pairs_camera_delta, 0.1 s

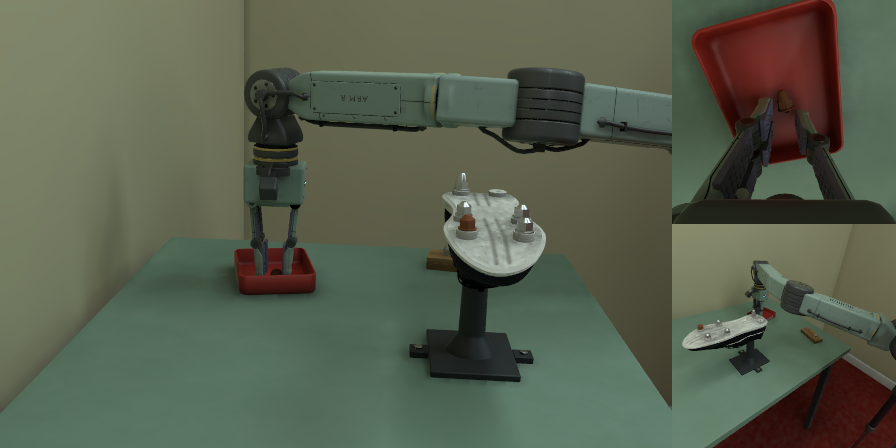R -89 57 1234, -3 97 25, 100 4 -5, 23. Base. Camera 399, 3 -97 -25

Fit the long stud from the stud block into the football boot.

position x=+3 y=-26 z=-6 | base forward=+0 left=+0 turn_left=+0.0
